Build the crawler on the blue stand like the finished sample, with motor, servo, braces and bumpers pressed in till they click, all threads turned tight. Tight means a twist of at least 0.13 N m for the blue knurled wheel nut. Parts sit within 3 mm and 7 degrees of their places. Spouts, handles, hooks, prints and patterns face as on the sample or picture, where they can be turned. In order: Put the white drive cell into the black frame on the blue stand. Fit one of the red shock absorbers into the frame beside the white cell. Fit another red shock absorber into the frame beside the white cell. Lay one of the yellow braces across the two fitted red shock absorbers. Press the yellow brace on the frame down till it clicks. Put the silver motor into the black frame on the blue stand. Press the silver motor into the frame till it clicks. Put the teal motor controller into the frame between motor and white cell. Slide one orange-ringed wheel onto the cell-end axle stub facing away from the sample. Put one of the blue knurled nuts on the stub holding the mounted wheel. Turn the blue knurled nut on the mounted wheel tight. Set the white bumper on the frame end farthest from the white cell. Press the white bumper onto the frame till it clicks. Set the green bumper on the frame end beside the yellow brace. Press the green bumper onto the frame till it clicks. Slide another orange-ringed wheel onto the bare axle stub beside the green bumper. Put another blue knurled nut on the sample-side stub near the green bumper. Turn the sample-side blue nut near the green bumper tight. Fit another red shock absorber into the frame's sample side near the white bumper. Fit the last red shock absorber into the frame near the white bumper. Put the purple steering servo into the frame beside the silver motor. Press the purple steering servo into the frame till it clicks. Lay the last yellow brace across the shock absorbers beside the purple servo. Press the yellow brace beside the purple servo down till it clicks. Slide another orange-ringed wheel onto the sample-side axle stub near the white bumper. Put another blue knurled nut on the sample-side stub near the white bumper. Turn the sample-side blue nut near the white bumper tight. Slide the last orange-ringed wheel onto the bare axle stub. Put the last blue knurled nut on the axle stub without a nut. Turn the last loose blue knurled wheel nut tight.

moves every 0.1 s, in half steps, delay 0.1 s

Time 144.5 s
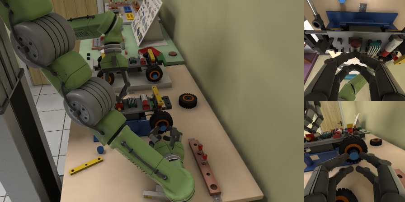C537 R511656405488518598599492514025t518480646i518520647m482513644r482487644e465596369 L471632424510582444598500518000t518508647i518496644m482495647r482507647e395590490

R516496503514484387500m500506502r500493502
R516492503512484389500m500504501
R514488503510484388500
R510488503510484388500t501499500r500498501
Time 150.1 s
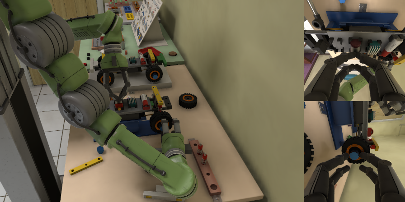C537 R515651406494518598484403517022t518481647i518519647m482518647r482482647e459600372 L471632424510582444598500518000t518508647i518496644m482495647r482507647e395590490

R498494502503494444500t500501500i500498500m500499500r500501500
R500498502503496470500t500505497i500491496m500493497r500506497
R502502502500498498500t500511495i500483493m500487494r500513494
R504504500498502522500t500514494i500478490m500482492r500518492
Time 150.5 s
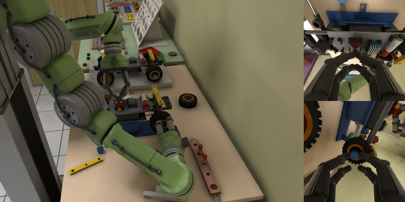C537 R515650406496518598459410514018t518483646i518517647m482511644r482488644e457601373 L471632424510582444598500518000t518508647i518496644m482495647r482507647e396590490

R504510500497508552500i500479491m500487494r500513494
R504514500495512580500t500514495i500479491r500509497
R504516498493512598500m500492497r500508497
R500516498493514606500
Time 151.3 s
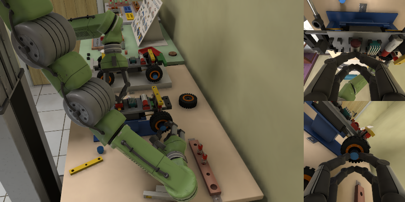C537 R513655406490518598579442519016t518484646i518516646m482506642r482494642e464597369 L471632424510582444598500518000t518508647i518496644m482495647r482507647e395590490

R488506499486516609500e496502500
R488502499484518611500e490506503
R488500499484518611500e488506505
R488496499484518611500
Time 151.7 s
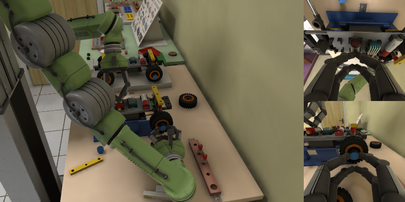C537 R510656405486519597598520510016t517484646i518516646m482506642r482494642e463598370 L471632424510582444598500518000t518508647i518496644m482495647r482507647e396590490

R488492499482518609500
R492488499480518609500
R494488501480518609500
R494488501481518607500
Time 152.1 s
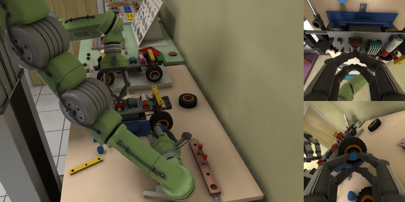C537 R507654405483520597554584492017t517484647i518516646m482506642r482494642e461597371 L471632424510582444598500518000t518508647i518496644m482495647r482507647e396591490

R496488502481516599500e496490504
R498490504483514585500
R500494504487508551500
R498500504496504522500i499481492
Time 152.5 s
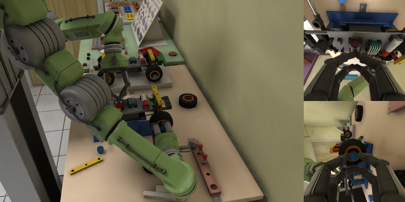C537 R507651405481521596499598478014t517484646i518514645m482506642r482494642e461595371 L472632424510582444598500518000t518508647i518496644m482495647r482507647e395590490

Rt501511496i499487496m500496499r500504499
R497502506
R497502506500498500500t501512495i500486495m500494497r500506497
Rt501514494i500483494m500491496r500509496
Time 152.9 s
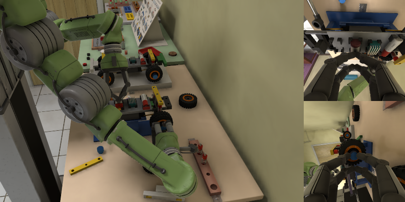C537 R507651405481521596497598478013t518485647i518513645m482506643r482494643e461595371 L471632424510583444598500518000t518508647i518496644m482495647r482507647e395590490

Rt500511496i500486495m500493497r500507497
R497504508503498494500t500504499i500495499m500498500r500502500
R497506508503496484500t500499500i500501500m500501500r500499500
R497508508507494470500t500499500i500502500m500502500r500498500
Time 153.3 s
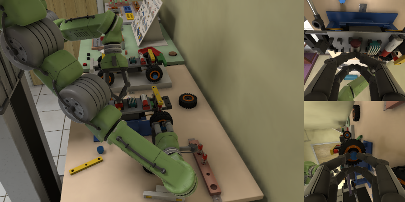C537 R507651405482521596502598479014t518483647i518513645m482507644r482493643e461595371 L471632424510583445598500518000t518508647i518496644m482495647r482507647e395590490

R497510506510492457500t500498500i500503501m500502500r500498500
R499512506513488443500t500498500i500504501m500503500r500497500
R503512506514486433500t500497499i500506501m500504500r500496500
R506512505514486427500t500497499i500507501
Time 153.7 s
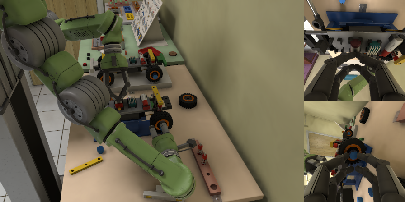C537 R507653405483520596540591488019t518480647i518515644m482510643r482490643e460597371 L471632424510583445598500518000t518508647i518496644m482495647r482507647e395590490

R508512505515488425500t500499499i500506501
R508510503513488425500
R510508501513488425500i500500501m500505502r500495502
R512506501513488425500m500507502r500493502
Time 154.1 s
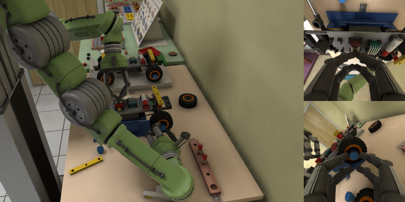C537 R508655405485519597582557501026t518479646i518521645m482512644r482488644e461598370 L471632424510582444598500518000t518508647i518496644m482495647r482507647e395590490

R512506503512488427500i500499501m500507503r500493503
R512506503510488427500i500500501m500505502r500495502
R512504503510490427500m500503501r500497501
R512502501510490437500
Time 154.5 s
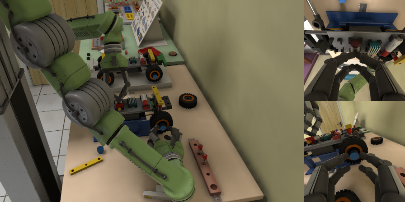C537 R510656406487519597599505512025t518479646i518520647m482519646r482481646e463598370 L471632424510582444598500518000t518508647i518496644m482495647r482507647e395590490

R510500501507492446500t500502500i500497500m500498500r500502500
R508500503503494462500t500507500i500495500m500496500r500504500
R504502502502498478500i500495500
R504500500501498490500t500504500i500498500m500496500r500504500
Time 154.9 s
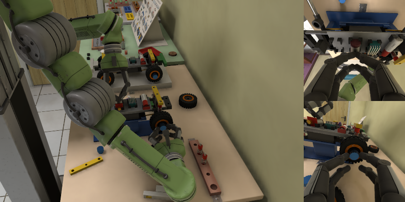C537 R511656406488519598596476516019t518483647i518518647m482517646r482483646e464598370 L471632424510582444598500518000t518508647i518496644m482495647r482507647e395590490

Rt500498500i500500499m500496500r500504500
Rt500501500i500497499m500499500r500501500
Rt500512496i500484494m500487495r500513495
Rt500522491i500471487m500475487r500525487
